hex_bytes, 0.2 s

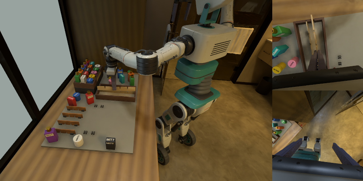R 351 222 1226, 0 100 0, 84 0 55, 128. L -108 579 770, 5 100 0, -4 0 -100, 3. Base. Camera 664, 4 61 79, 100 -6 0

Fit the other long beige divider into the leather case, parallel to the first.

80080080080080080000080580C8488127F6804FFA800800800
